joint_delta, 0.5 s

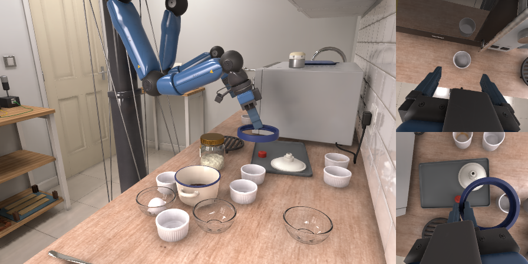R joints 2 18 94 8 -89 -19, 622 -201 129, 39 13 -91, 31 -95 0, 14. L joints 6 -19 137 3 -87 -5, 404 235 150, 50 0 -86, -1 -100 0, 94. Torso joints 830. Base. Camera 833 -1075 391, -43 85 -31, 90 44 -2

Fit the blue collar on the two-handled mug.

R628492544444471625486 L500500500500500500501 B500500500
